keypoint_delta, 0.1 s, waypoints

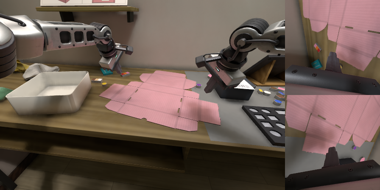R 243 235 414, -3 92 40, -27 -39 88, 0. L -111 232 585, 15 84 52, -36 54 -76, 0. Base. Head 3 32. Camera 330, 0 53 85, 100 0 0

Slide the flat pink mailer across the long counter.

R514522534508495515516492515 L517537531491488521482485521 B500500500 E499500
